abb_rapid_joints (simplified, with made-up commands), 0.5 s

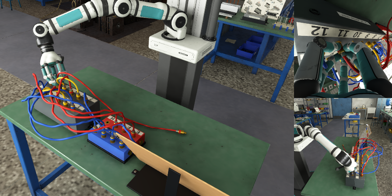R joints 30 68 41 36 79 -98, 758 -233 140, 21 54 -82, 45 69 57, 11, tips 0 -21 143, 13 -5 146, 8 6 144, -2 9 144, -11 3 144. Torso joints 702. Base. Camera 1390 679 798, -70 -44 -57, -57 82 6
MoveAbsJ [30.1,67.9,41.2,35.8,79.2,-98.5], v10, fine, tool0;
g_MoveTo 10.9;
Set_thumb [0.0,-20.8,142.5];
Set_index [13.2,-4.5,146.1];
Set_middle [8.0,6.5,144.1];
Set_ring [-2.4,8.9,144.3];
Set_little [-11.4,3.1,144.1];
Set_torso [701.8];
Set_base [0.0,0.0,0.0];

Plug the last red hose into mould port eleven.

MoveAbsJ [30.2,70.4,39.6,36.2,79.9,-98.3], v30, fine, tool0;
g_MoveTo 17.9;
Set_thumb [0.0,-0.6,130.1];
Set_index [-23.5,8.1,112.4];
Set_middle [-14.4,-19.5,113.7];
Set_ring [16.1,-21.7,112.1];
Set_little [25.0,5.3,112.9];
Set_torso [700.7];
Set_base [0.0,-0.1,0.0];
